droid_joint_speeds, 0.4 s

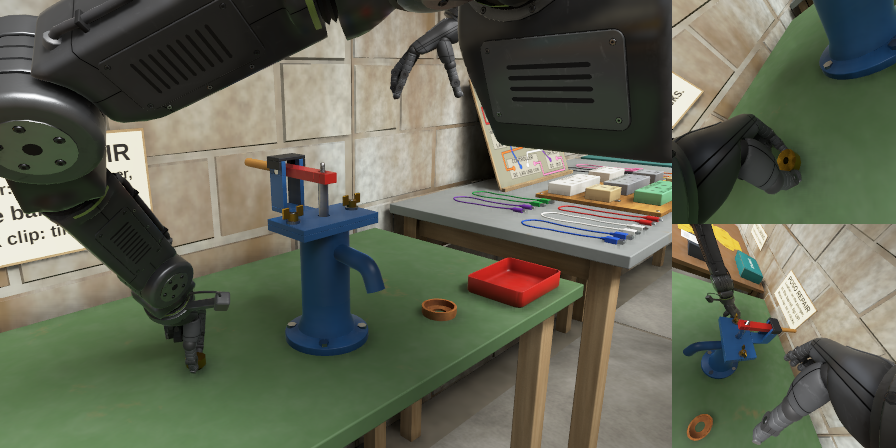R joints 94 61 -83 124 87 -61 16, 457 -140 392, 0 0 -100, 66 75 0, 81, tips 13 -10 103, 18 89 104, 3 90 105, -11 90 102, -24 88 86. L joints 61 52 -110 81 41 -10 40, 503 269 15, 0 0 -100, -87 50 0, 14, tips 13 -21 104, 13 -58 105, 6 -37 54, -9 -36 48, -18 -35 44. Torso joints 796. Base. Camera -193 462 414, 81 -52 -27, -55 -84 -2

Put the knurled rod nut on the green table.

[0.00, 0.00, 0.00, 0.00, 0.00, 0.00, 0.00, 0.00, 0.000, 0.000, 0.000, 0.000, 0.000, 0.000, 0.000, 0.000, 0.000, 0.000, 0.000, 0.000, 0.000, 0.000, 0.000, 0.00, 0.00, 0.00, 0.00, 0.00, 0.00, 0.00, 0.71, 0.000, 0.028, 0.002, -0.001, -0.026, 0.002, 0.000, 0.000, 0.002, -0.001, 0.000, 0.004, -0.001, 0.000, 0.002, 0.000, 0.000, 0.000, 0.000]
